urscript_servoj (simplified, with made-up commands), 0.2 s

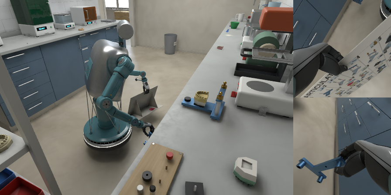R joints -25 19 5 99 5 -2 -4, 299 -363 355, 19 -22 -96, 96 23 14, 24, tips 15 25 124, 24 64 125, 7 65 125. L joints 32 28 -24 84 48 -68 -57, 497 249 387, -8 24 -97, -34 91 25, 0, tips 14 -40 124, 23 -52 126, 4 -52 125. Torso joints 43. Base. Camera -136 -1414 1399, 31 80 -52, 93 -37 -1
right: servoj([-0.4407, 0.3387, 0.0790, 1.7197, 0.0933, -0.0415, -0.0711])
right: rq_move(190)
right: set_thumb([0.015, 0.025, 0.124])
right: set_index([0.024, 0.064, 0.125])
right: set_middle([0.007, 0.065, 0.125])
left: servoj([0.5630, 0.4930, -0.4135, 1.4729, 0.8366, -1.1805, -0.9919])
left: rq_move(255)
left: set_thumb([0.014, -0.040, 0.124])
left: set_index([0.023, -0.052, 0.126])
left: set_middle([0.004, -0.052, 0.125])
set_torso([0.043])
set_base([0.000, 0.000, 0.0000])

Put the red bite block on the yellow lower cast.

right: servoj([-0.4425, 0.3383, 0.0799, 1.7227, 0.0932, -0.0428, -0.0712])
right: rq_move(230)
right: set_thumb([0.017, 0.054, 0.114])
right: set_index([0.022, 0.050, 0.120])
right: set_middle([0.006, 0.050, 0.118])
left: servoj([0.5588, 0.5427, -0.3919, 1.6243, 0.8533, -1.2851, -0.9037])
left: set_thumb([0.016, -0.064, 0.113])
left: set_index([0.020, -0.039, 0.120])
left: set_middle([0.005, -0.041, 0.119])
